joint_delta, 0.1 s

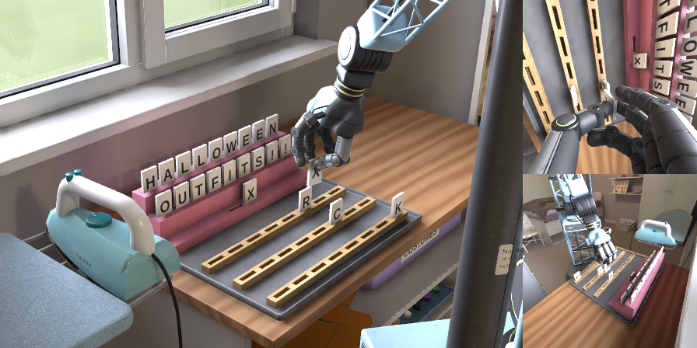R joints 6 31 15 105 5 28 -27, 778 124 144, 28 20 -94, 82 45 34, 1, tips 0 -7 174, 30 17 178, 0 17 180, -30 -21 141. Torso joints 426. Camera -622 545 823, 88 -19 -44, -20 -98 2

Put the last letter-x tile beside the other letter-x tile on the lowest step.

R511515552504520458463499t500509495i500500500m500489497r500500500
